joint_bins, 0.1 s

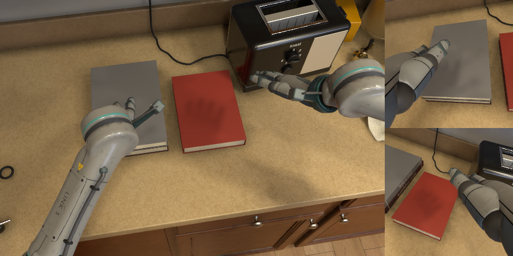R joints 146 29 68 98 -37 -71 90, 478 56 246, -17 40 -90, 99 7 -15, 26, tips 55 104 74, 26 140 92, 4 149 97, -17 141 93, -40 120 81. L joints 131 82 82 112 -52 -115 108, 479 326 183, 1 -35 -94, -82 -55 20, 26, tips 56 -104 75, 26 -140 92, 4 -150 97, -18 -141 93, -40 -120 81. Torso joints 733. Camera 103 234 888, 48 -3 -87, -7 -100 0

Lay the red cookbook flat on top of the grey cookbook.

126 126 125 125 128 135 136 71 128 128 128 128 128 128 128 128 128 128 128 128 128 128 128 126 122 126 124 128 136 135 71 128 128 128 128 128 128 128 128 128 128 128 128 128 128 128 128
